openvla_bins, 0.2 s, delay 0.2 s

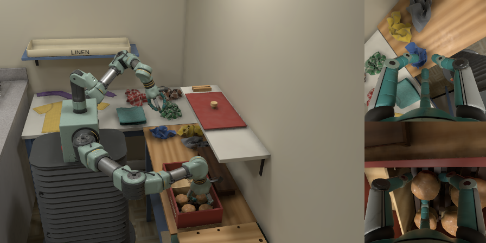R 94 354 1657, 12 69 71, -35 70 -63, 59, tips 0 -38 146, 34 20 146, -31 17 146. L -126 -72 2026, 33 80 50, 12 49 -87, 32, tips 0 24 146, 21 -12 146, -20 -12 146. Base. Camera 1156, 4 -87 -49

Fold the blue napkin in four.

128 127 128 128 128 128 115 128 128 128 128 128 128 128 128 128 128 128 128 128 128 128 57 128 128 128 128 128 128 128 128 128 128 128 128
